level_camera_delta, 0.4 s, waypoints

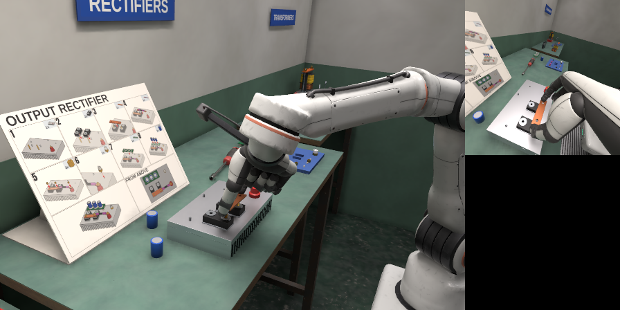R 28 375 736, -31 92 23, 41 -9 91, 46, tips 22 20 177, 22 111 178, 9 64 89, -14 60 80, -31 60 72. Base. Camera 476, 2 36 93, 100 -6 0

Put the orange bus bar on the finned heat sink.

R500502498506500497485t500514499i501486499m500500500r500500500l501500500 B500500500
